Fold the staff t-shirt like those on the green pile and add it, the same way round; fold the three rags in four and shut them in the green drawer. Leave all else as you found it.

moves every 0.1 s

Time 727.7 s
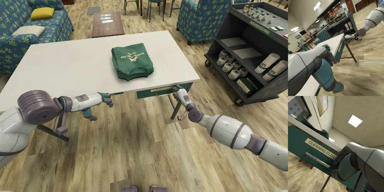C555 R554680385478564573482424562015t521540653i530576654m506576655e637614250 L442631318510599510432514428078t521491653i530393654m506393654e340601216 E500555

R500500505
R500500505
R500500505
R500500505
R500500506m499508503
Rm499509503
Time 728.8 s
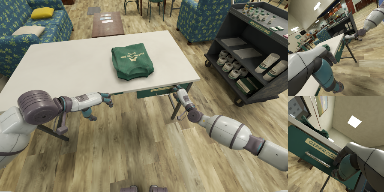C555 R554680385479564574482423561016t521540653i530576654m506577655e636615249 L442631318510599510432514428078t521491653i530393654m506393654e340601215 E500555

hold
hold
hold
R502499499 Lt500501500i500499500m500498500
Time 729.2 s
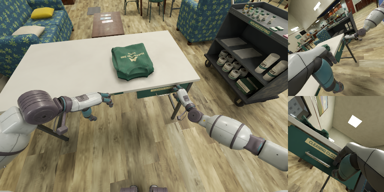C555 R554680385479564574482423562016t521540653i530576654m505577655e637615249 L442631318510599510432514428078t521491653i530393654m506393654e340601216 E500555

R503499494 Lt500505500i500495500m500495500
R505499487m500506502 Lt500508500i500492500m500492500
R505500482m501499500 Lt500511500i500489500m500490500
R505499479m501493498 Lt500511500i500490500m500489500
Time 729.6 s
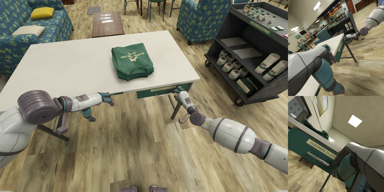C555 R556679379479565573482424562019t521540653i530576654m505583657e639613246 L442631318510599510432514428097t521501653i530383655m506384655e340601215 E500555

R506498480t500497500i500503500m501495497 Lt500510500i500491500m500489500
R506498480499499500500t500494500i500506500m500501498 Lt500510499i500493500m500489500
R506497481t500491500i500509500m500507499 Lt500508498i500495500m500491500
R507495482499499500500t500489500i500511500m500510500 Li500496500
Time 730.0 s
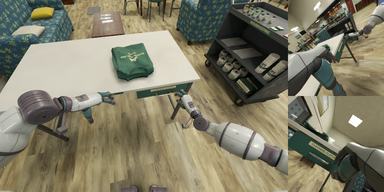C555 R559678370478565572481424563030t521533653i530583654m506584654e644609241 L442631318510599510432514428119t521512652i530374654m506371655e340601215 E500555

R507494482499499500500t500488500i500511500m500511500e513484493 Li500496499
R509492483498499499500t500488500i500511500m500511500
R509492484t500488500i500511500m500511500
R509491485499499500500t500488500i500511500m500511500
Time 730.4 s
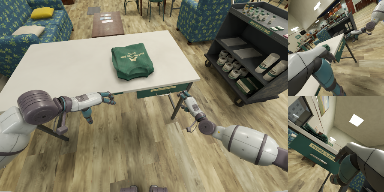C555 R563675363478567571480426564058t521519653i530597654m506598655e649601237 L442631318510599510432514428119t521514652i530372654m506370655e340601215 E500555

R509490484499499500500t500488500i500511500m500511500
R509489485498499500500t500489500i500511500m500511500
R509490485498499500500t500489500i499511500m500511500
R509490485498499499500t500489500i499511500m500511500
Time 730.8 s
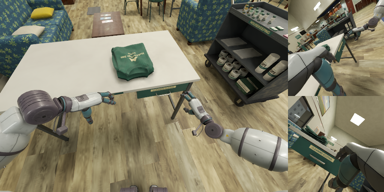C555 R566671356477569569479427565085t521505653i530611654m506611655e654594233 L442631318510599510432514428119t521514652i530372654m506370655e340601215 E500555

R509489485498499499500t500488500i500511500m500511500
R509488486498499499500t500488500i500510500m500511500
R509488486498499500500t501490500i500511500m500511500
R509489486498499500500t501491499i500509500m500510500
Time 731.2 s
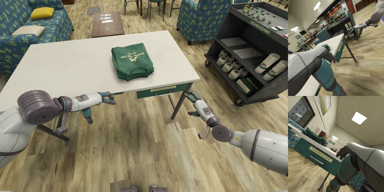C555 R570666349477571567477430567115t521490653i530626654m506625655e659584230 L442631318510599510432514428119t521514652i530372654m506370655e340601215 E500555

R509488487498498499500i500506499
R509487487497498499500t500497499
R509487487
R508489489498499499500
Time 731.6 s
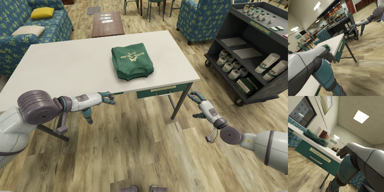C555 R574660344477573564475432569119t522487652i530630653m506630655e663574228 L442631318510599510432514428119t521514652i530372654m506370655e340601215 E500555

R507490491498499499500
R505492493
R504494495499500500500
hold
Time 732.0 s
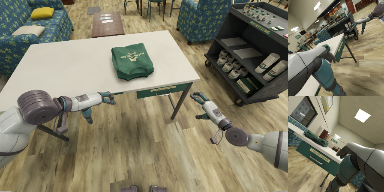C555 R576658341477575562474434570119t522486652i530630653m506630655e665567227 L442631318510599510432514428119t521514652i530372654m506370655e340601215 E500555

hold
hold
hold
hold
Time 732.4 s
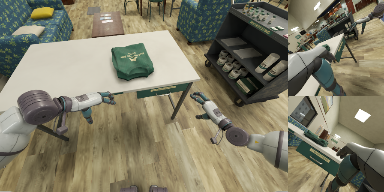C555 R576657341477575562474434570119t522486652i530630653m506630655e665567227 L442631318510599510432514428119t521514652i530372654m506370655e340601215 E500555

hold
hold
hold
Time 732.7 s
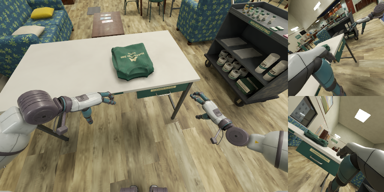C555 R576657341477575562474434570119t522486652i530630653m506630655e665567227 L442631318510599510432514428119t521514652i530372654m506370655e340601215 E500555

hold
hold
hold
hold
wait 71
done
